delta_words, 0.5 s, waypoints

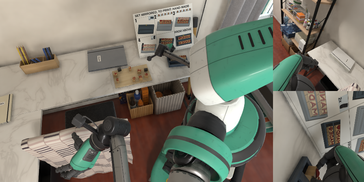R 198 936 951, 60 80 4, -7 0 100, 10, tips 15 29 124, 16 63 125, 6 45 63, -10 43 56, -22 42 51. L -259 603 189, -72 60 36, 28 -22 93, 96, tips 15 12 123, 21 -106 124, 4 -106 125, -13 -107 122, -28 -104 102. Base. Camera 981, -4 81 58, 100 5 0

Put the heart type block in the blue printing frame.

R right 4 down 11 tipaway 0 close 10t503511497i502489497m500499501r500500500l500500500 L right 0 B500500501
